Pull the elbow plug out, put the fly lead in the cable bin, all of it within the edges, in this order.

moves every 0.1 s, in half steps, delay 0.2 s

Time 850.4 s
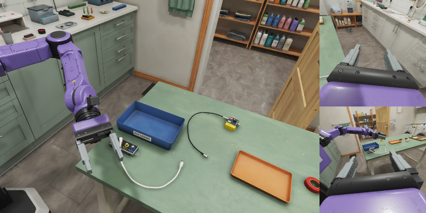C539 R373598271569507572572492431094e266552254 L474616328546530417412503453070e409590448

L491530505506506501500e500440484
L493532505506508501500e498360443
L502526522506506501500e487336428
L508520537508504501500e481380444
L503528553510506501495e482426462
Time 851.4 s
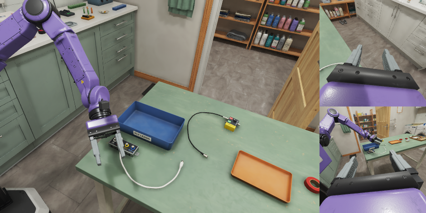C539 R373597271569507572572492431094e266552254 L474632347535543417407508465060e404557435

L493550630525514511497e500468444
L497544632525512513500e506478442
L495542632525512513496e513492447
L495540630525512513500e520506458
L496540626525512511497
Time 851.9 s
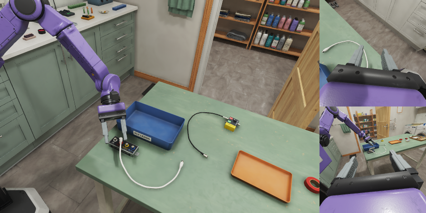C539 R373598271569507572572492431094e266552254 L472643375522560423403506476049e402549425

L496538620523512510500
L496532602519510510500
L498524576515508508500
L499516546510504505500e515514491
L498508522
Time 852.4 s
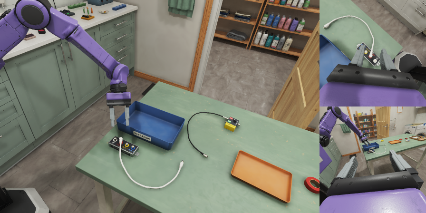C539 R373597271569507572572492431094e266552254 L471650402511573433401501485046e406552421

hold
hold
L500500500
hold
L500510496500502500494
L499528486
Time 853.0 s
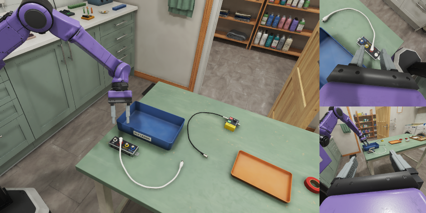C539 R373598271569507572572492431094e266551254 L471652406509575435401500486046e408553420

L500548476500504500493
L501564468
L501568468500504500500
L501562474
L500550482
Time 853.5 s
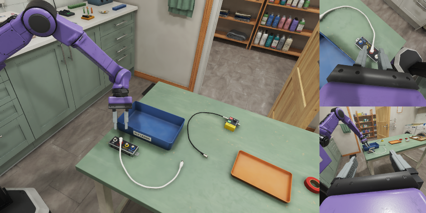C539 R373597271569507572572492431094e266551254 L471659402508575435401500488033e411558420

L499540488
L499528494500500498497
hold
hold
hold
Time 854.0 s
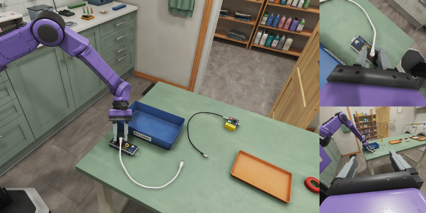C539 R373598271569507572572492431094e266551254 L471670398507575434401500489030e415565420

L500500500500500500470
hold
hold
hold
hold
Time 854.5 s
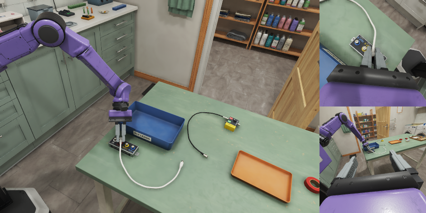C539 R373598271569507572572492431094e266551254 L471671398507575435401500490012e415565421

hold
L500492500
L500486500
L500478500
L500468500500500500500
L500456500
L498448500
L498442500
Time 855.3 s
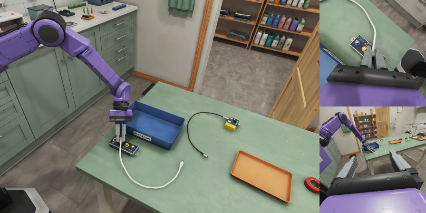C539 R374598271569507572572492431094e266552254 L471670398506576435401499490012e415564420

L502432498500498500500
L502410500500496500500
L500390500500494500500
L498374500498492500500e454436459
L500370498498490502500e453440449
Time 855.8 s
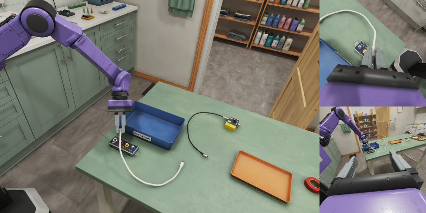C539 R374598271569507572572492431094e266552254 L472655398508576435401500488012e410554417

L502370498498490502500e454448437
L504368498498490500500e454454441
L502368500498490500500e456462439
L500366498498490500500e457468451
L500366498498490500500e462474454
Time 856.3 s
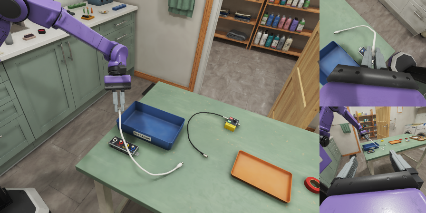C539 R373598271569507572572492431094e266552254 L472627398513575436402500480012e399541405

L502366500500490500500e466480460
L501370510500488500500e472486461
L496376520498482500500e473488467
L490390543498474500500e472488477
L482408564496466500500e478492480
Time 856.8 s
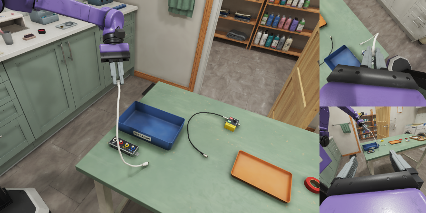C539 R373598271569507572572492431094e266552254 L472597399519575437404501472012e390535395

L475436586496460500500e483494486
L472464596496458500500e485494492
L472484600498458500500e488492501
L474494598498460500500
L475498588500464500500
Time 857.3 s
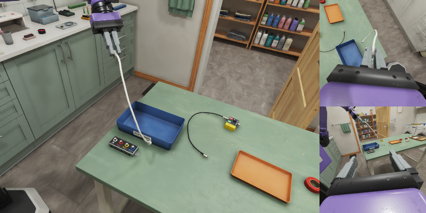C539 R373597271569507572572492431094e266552254 L468578413535574442414500448012e385533391

L479500574500470498500
L483502555500476498500
L488500539500484500500
L494500521500490500500
hold
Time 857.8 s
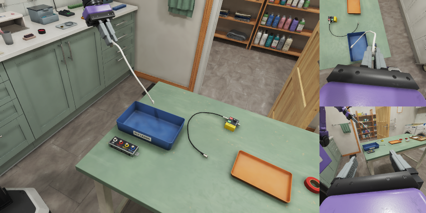C539 R373597271569507572572492431094e266552254 L462577432550573453431500428012e383532392

hold
hold
hold
hold
hold
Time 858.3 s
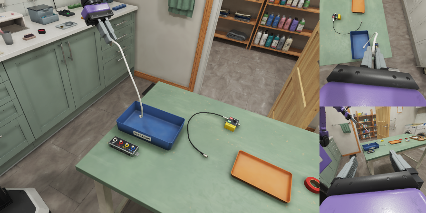C539 R373598271569507572572492431094e266552254 L462577435552573455434500425012e383532392

hold
hold
hold
hold
hold
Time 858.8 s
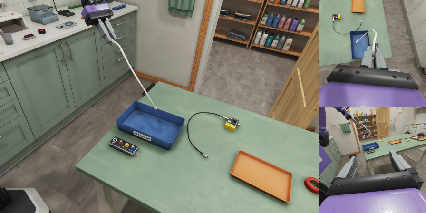C539 R373598271569507572572492431094e266552254 L462577435552573455434500425012e383532392

hold
hold
hold
hold
hold
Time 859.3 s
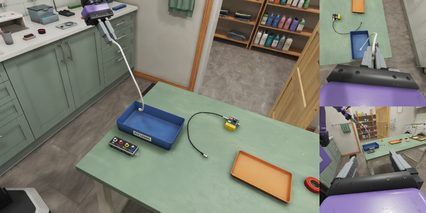C539 R373598271569507572572492431094e266552254 L462577435552573455434500425012e383532392

hold
hold
hold
hold
hold
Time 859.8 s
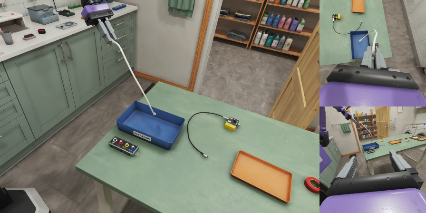C539 R373598271569507572572492431094e266552254 L462577435552573455434500425012e383532392

hold
hold
hold
hold
hold
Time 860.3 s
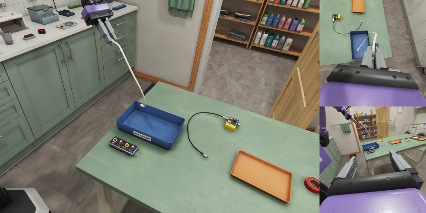C539 R373598271569507572572492431094e266552254 L462577435552573455434500425012e383532392

hold
hold
hold
hold
hold
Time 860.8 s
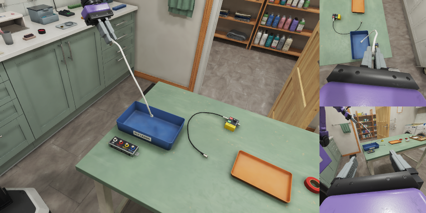C539 R373598271569507572572492431094e266552254 L462577435552573455434500425012e383532392

hold
hold
hold
hold
hold
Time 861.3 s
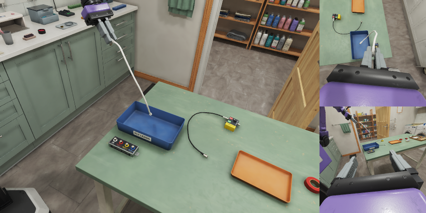C539 R373598271569507572572492431094e266552254 L462577435552573455434500425012e383532392

hold
hold
hold
hold
hold
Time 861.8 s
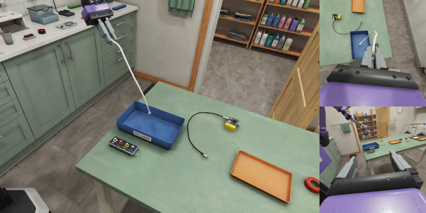C539 R373598271569507572572492431094e266552254 L462577435552573455434500425012e383532392

hold
hold
hold
hold
hold
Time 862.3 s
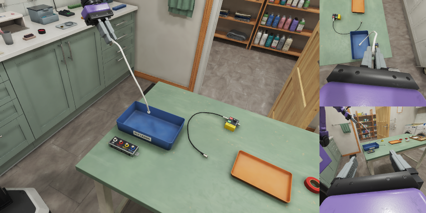C539 R373598271569507572572492431094e266552254 L462577435552573455434500425012e383532392

hold
hold
hold
hold
hold
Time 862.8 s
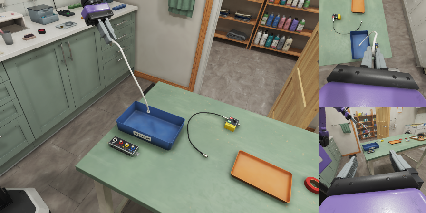C539 R373598271569507572572492431094e266552254 L462577435552573455434500425012e383532392

hold
L504518500
L510540499502500502500
L520570500504500504500e535522491
L526590499505498507500e547530489
L530606499505498507500e553536489
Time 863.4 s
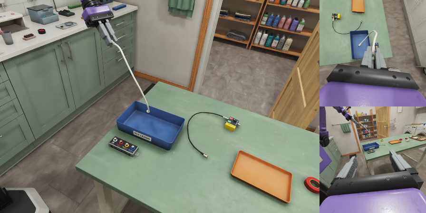C539 R373597271569507572572492431094e266552254 L462580434551573455434500425012e384532392

L532610499505498507500
L530612499507496507500
L530612499507496507500
L530614499507498507500
L530614499507498507500
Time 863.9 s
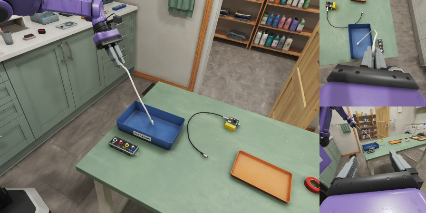C539 R373598271569507572572492431094e266552254 L469603434548577458435499424012e396540391

L532614499507498507500
L532612499507496507500e553560497
L530612499507496507500e550564499
L530612497507498507500e546566501
L528610497505498507500e542566504
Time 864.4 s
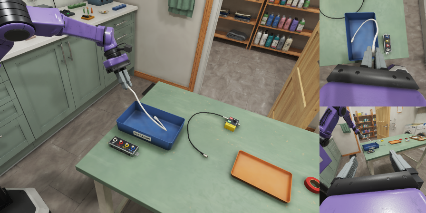C539 R373597271569507572572492431094e266552254 L476628434543582463436500423012e407551391

L525606494506498505500
L517598494506498505500
L509590489506498505500
L501578486
L496570483504498502500
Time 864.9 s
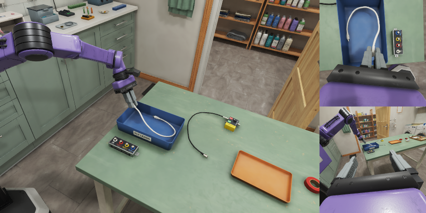C539 R373597271569507572572492431094e266552254 L482653433539586468437499422012e416565392

L494564483504498502500
L492562483
L493554485502500502500
L493544489502500502500
L497528494
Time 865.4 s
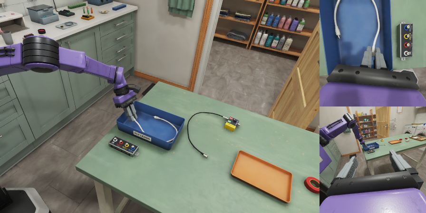C539 R373598271569507572572492431094e266552254 L481669430538588470438500421012e420573390

hold
hold
hold
hold
L500500500500500500514
hold
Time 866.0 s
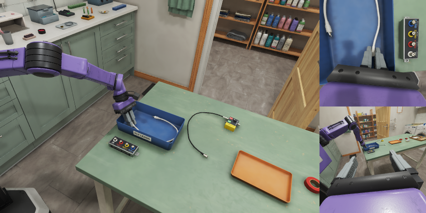C539 R373598271569507572572492431094e266552254 L481675428537588471438500421012e420576390

hold
hold
L498488500
L496470502
L496446504
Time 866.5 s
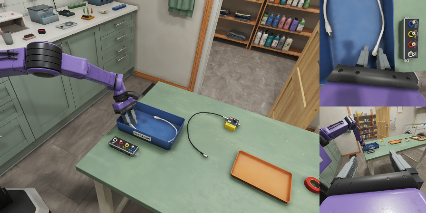C539 R373598271569507572572492431094e266552254 L481675428537588471438500422026e420576390

L493424505
L491408505498500498509
L489396507496500496500
L487388509493500491528
L485380513487500485500
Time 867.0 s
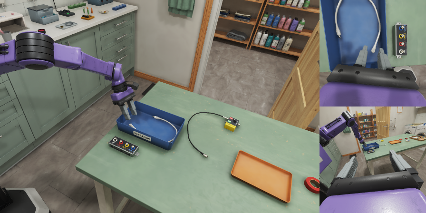C539 R373598271569507572572492431094e266552254 L479661429538588471438500421035e417569388

L483380514482500480524
L483384514480500478500
L485402513482500480510
L489424511486500483500
L493454507491502489500
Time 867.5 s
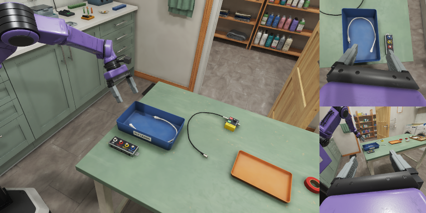C539 R373597271569507572572492431094e266552254 L476635432549579462439500421094e409553391

L498476504
hold
hold
hold
hold
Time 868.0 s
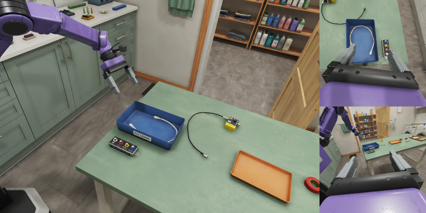C539 R373598271569507572572492431094e266552254 L474626433553573458438500422094e404547394

hold
hold
hold
hold
hold
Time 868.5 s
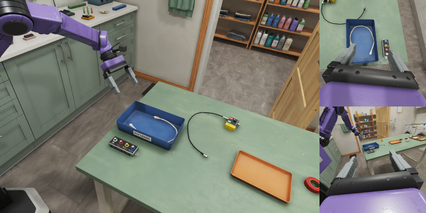C539 R373598271569507572572492431094e266552254 L474626433553573458438500422094e404547395

hold
hold
hold
hold
hold
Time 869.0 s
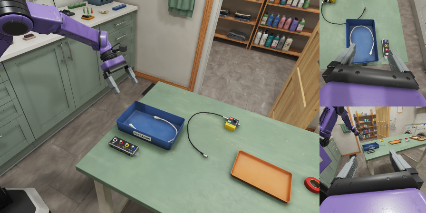C539 R373598271569507572572492431094e266552254 L475626433553573458438500422094e404547395

done
